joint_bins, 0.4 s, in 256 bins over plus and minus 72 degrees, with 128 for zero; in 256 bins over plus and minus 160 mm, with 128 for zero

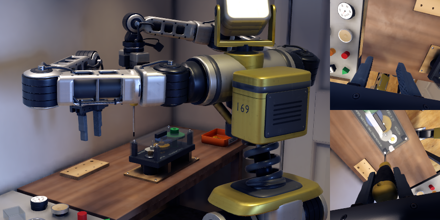R joints 104 -10 -84 64 -79 98 -18, 423 120 285, 1 1 -100, -100 -6 -1, 33. L joints 96 79 -90 126 -85 94 -108, 330 310 190, -2 -1 -100, 42 -91 0, 46. Torso joints 378. Base. Camera -969 861 600, 83 -51 -24, -52 -85 0

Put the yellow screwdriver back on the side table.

107 161 140 167 126 96 125 53 126 111 133 110 155 122 182 107 128 128 128 128
